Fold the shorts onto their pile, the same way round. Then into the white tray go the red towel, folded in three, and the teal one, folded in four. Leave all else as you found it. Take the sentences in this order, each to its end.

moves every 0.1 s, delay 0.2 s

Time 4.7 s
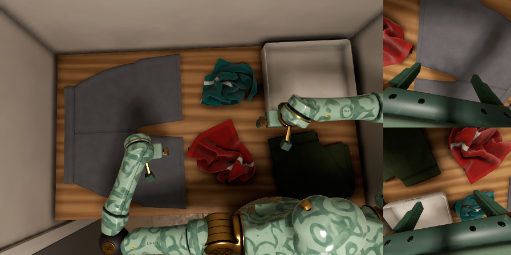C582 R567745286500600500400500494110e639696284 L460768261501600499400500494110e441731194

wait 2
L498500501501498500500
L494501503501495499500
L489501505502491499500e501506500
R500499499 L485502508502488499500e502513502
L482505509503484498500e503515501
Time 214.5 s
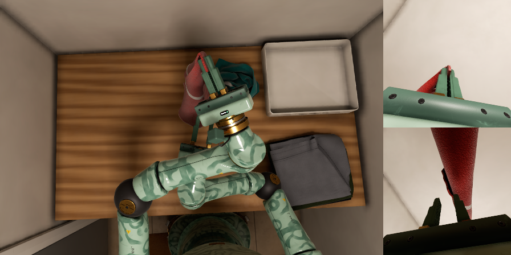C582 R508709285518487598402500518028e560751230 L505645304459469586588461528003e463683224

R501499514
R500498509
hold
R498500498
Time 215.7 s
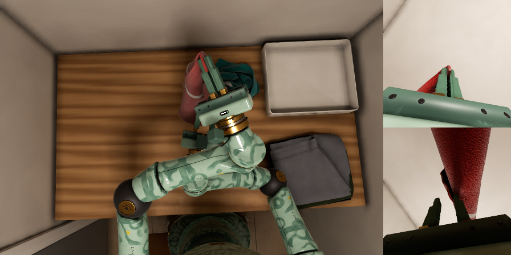C582 R509708293517487598402500517028e563747232 L505645304459469586588461528003e462682223

hold
hold
hold
hold
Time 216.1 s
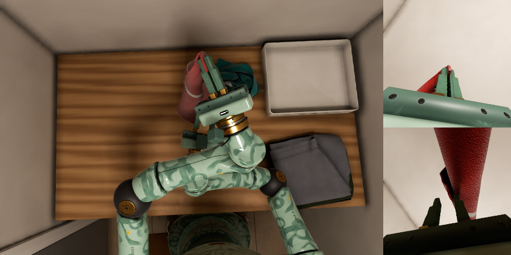C582 R509708293517487598402500518028e563747232 L505645304459469586588461528003e462682224

hold
hold
hold
hold
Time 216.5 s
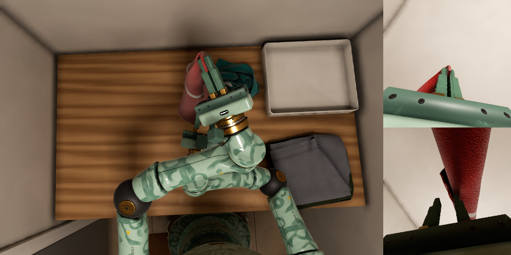C582 R509708293517487598402500518028e563747232 L505645304459469586588461528003e462682224

hold
hold
hold
hold
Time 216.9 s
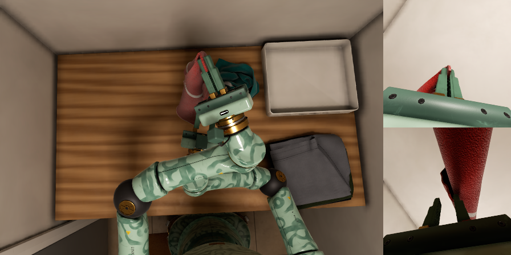C582 R509708293517487598402500518028e563747232 L505645304459469586588461528003e462682224

hold
hold
hold
hold
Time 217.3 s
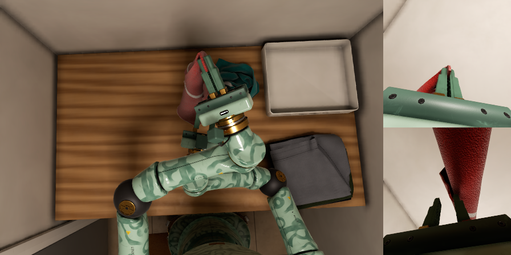C582 R509708293517487598402500518028e563747232 L505645304459469586588461528003e462682223

hold
hold
hold
hold
